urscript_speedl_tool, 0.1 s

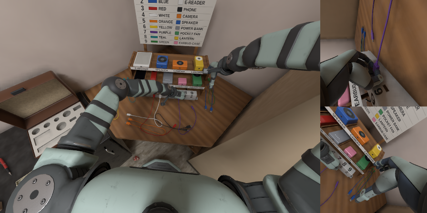R 233 383 387, 0 100 0, 10 0 100, 81, tips 13 -10 103, 18 89 104, 3 90 105, -11 90 102. L 132 643 474, 8 83 55, -98 -5 21, 4, tips 18 -28 91, 15 -52 92, 5 -38 53, -9 -36 47. Base. Head 5 58. Camera 1478, 0 85 52, 100 0 0

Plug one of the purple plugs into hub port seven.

speedl(in_tool([-0.002, 0.004, 0.002, 0.00, 0.00, 0.00]), a=5) # right
rq_move(0) # right
set_thumb([0.000, 0.000, 0.000]) # right
set_index([0.000, 0.000, 0.000]) # right
set_middle([0.000, 0.000, 0.000]) # right
set_ring([0.000, 0.000, 0.000]) # right
speedl(in_tool([-0.008, -0.010, -0.044, -0.20, 0.04, 0.17]), a=5) # left
rq_move(239) # left
set_thumb([0.000, 0.000, 0.000]) # left
set_index([-0.001, -0.010, -0.010]) # left
set_middle([0.000, 0.000, 0.000]) # left
set_ring([0.000, 0.000, 0.000]) # left
set_base([0.000, 0.000, 0.00])
set_head([0.00, 0.00])
